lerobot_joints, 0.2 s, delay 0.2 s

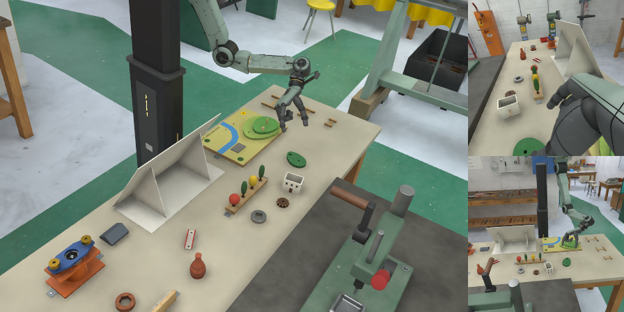R joints 67 20 78 -53 -98 140, 108 -582 149, -23 -60 -77, -93 36 -1, 60, tips 20 2 149, 20 111 150, 8 52 89, -13 48 80. Torso joints 808. Base. Camera -1216 -1277 1121, 63 47 -62, 64 -76 8
{"j1.pos": 67.1, "j2.pos": 19.6, "j3.pos": 78.5, "j4.pos": -52.6, "j5.pos": -97.6, "j6.pos": 140.3, "grip.pos": 52, "thumb_x.pos": 19.8, "thumb_y.pos": 2.1, "thumb_z.pos": 149.0, "index_x.pos": 19.7, "index_y.pos": 110.6, "index_z.pos": 149.8, "middle_x.pos": 7.8, "middle_y.pos": 52.1, "middle_z.pos": 89.1, "ring_x.pos": -13.3, "ring_y.pos": 48.4, "ring_z.pos": 79.7, "t1.pos": 807.6, "forward.pos": 0.0, "left.pos": 0.0, "turn_left.pos": 0.0}

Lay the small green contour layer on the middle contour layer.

{"j1.pos": 67.1, "j2.pos": 19.5, "j3.pos": 78.6, "j4.pos": -52.6, "j5.pos": -97.6, "j6.pos": 140.2, "grip.pos": 52, "thumb_x.pos": 19.8, "thumb_y.pos": 2.2, "thumb_z.pos": 148.8, "index_x.pos": 19.7, "index_y.pos": 110.6, "index_z.pos": 149.8, "middle_x.pos": 7.8, "middle_y.pos": 52.1, "middle_z.pos": 88.4, "ring_x.pos": -13.6, "ring_y.pos": 48.5, "ring_z.pos": 79.9, "t1.pos": 768.5, "forward.pos": 0.0, "left.pos": 0.0, "turn_left.pos": 0.0}
